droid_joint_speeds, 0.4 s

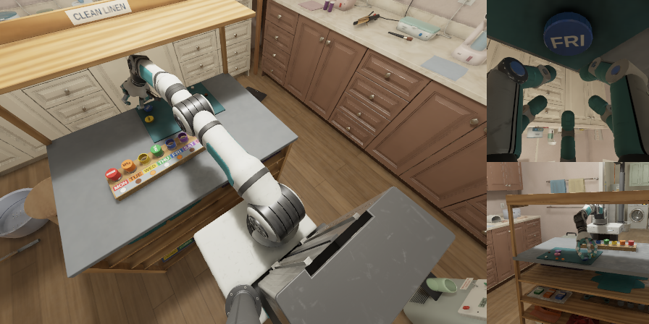R joints -6 71 29 22 52 -77, 926 161 58, 46 34 -82, 18 87 47, 55, tips 0 -35 146, 34 -11 147, 21 29 147, -21 29 146, -34 -11 146. Torso joints 585. Base. Camera 0 148 676, 43 -30 -85, -58 -82 0

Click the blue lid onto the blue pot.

[0.00, 0.09, -0.09, -0.06, 0.06, 0.04, 0.65, 0.000, 0.000, 0.000, 0.000, 0.000, 0.000, 0.000, 0.000, 0.000, 0.000, 0.000, 0.000, 0.000, 0.000, 0.000, 0.000, 0.000, 0.000, 0.000]
